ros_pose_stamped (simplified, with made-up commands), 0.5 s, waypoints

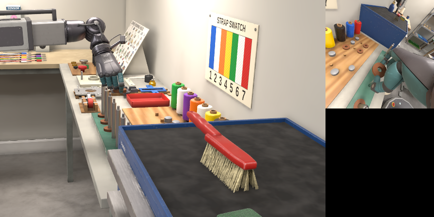R 681 -63 181, 23 2 -97, 8 -100 0, 18, tips 17 21 105, 17 75 105, 7 33 71, -8 29 65, -17 31 57. Base. Camera 404 -1589 589, 26 92 -28, 96 -26 4
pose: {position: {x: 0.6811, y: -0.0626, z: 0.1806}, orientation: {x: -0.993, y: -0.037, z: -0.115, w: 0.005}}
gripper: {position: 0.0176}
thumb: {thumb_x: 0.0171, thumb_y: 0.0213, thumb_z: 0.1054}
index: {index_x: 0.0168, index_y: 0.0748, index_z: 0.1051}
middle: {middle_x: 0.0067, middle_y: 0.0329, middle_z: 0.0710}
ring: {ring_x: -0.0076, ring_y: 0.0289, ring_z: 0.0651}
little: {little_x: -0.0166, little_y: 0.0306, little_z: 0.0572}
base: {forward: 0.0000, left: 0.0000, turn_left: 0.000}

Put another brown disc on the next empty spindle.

pose: {position: {x: 0.6641, y: -0.0595, z: 0.1689}, orientation: {x: -0.992, y: -0.046, z: -0.115, w: 0.006}}
gripper: {position: 0.0026}
thumb: {thumb_x: 0.0172, thumb_y: 0.0248, thumb_z: 0.1045}
index: {index_x: 0.0168, index_y: 0.0713, index_z: 0.1041}
middle: {middle_x: 0.0067, middle_y: 0.0330, middle_z: 0.0734}
ring: {ring_x: -0.0080, ring_y: 0.0298, ring_z: 0.0651}
little: {little_x: -0.0169, little_y: 0.0306, little_z: 0.0604}
base: {forward: 0.0001, left: 0.0000, turn_left: 0.000}
